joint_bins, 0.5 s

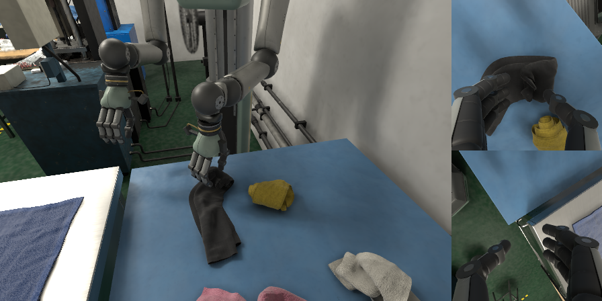R joints 1 2 -14 110 -9 -88 15, 525 -126 981, 37 6 -93, 92 14 37, 50, tips 0 -35 145, 23 32 146, 0 33 147, -23 33 146. L joints 8 -2 -7 91 -9 -98 -7, 508 165 904, 2 0 -100, -93 38 -2, 51, tips 0 35 145, 23 -34 147, 0 -34 147, -23 -34 147. Torso joints 936. Base. Camera 959 381 1378, -73 -28 -62, -34 94 -2

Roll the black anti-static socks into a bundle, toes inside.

128 128 128 127 128 128 128 101 128 128 128 128 128 128 128 128 128 128 128 128 94 137 128 153 126 171 128 106 128 128 128 128 128 128 128 128 128 128 128 128 128 128 128 128
